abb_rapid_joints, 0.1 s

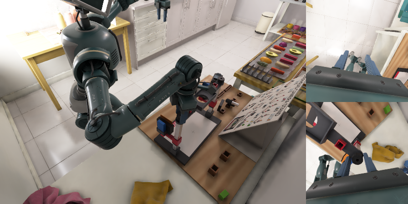R joints 98 89 -74 107 97 -114 -159, 341 -467 1057, 1 -1 -100, -3 -100 1, 39. L joints 108 56 -84 77 95 -112 -130, 498 385 1102, 1 0 -100, 47 -88 1, 50. Torso joints 358. Base. Camera 147 -840 1544, 16 68 -71, 97 -23 0
T_ROB_R: MoveAbsJ [98.5,88.6,-73.7,106.8,96.9,-113.6,-158.5], vmax, fine, tool0;
T_ROB_R: g_MoveTo 38.9;
T_ROB_L: MoveAbsJ [107.8,55.6,-84.0,76.5,95.1,-111.6,-129.7], vmax, fine, tool0;
T_ROB_L: g_MoveTo 50.2;
Set_torso [358.2];
Set_base [0.0,0.0,0.0];

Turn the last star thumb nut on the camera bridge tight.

T_ROB_R: MoveAbsJ [98.4,88.6,-73.6,106.7,96.9,-113.6,-157.1], vmax, fine, tool0;
T_ROB_R: g_MoveTo 24.9;
